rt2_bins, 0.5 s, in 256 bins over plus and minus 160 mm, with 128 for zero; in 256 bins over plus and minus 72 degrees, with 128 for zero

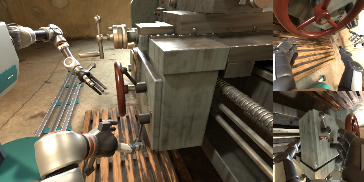R 586 -259 603, 61 61 -51, -69 72 3, 99, tips 0 -59 145, 23 58 147, 0 58 147, -23 58 147. L 468 204 561, 64 -65 -41, -28 -70 66, 114, tips 0 67 145, 23 -65 147, 0 -65 147, -23 -65 147. Camera 572 -659 989, 12 87 -48, 99 -15 -2

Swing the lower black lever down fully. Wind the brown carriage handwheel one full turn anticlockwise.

0 117 150 82 121 99 120 53 128 128 128 128 128 128 128 128 128 128 128 128 140 130 112 138 97 142 23 128 128 128 128 128 128 128 128 128 128 128 128
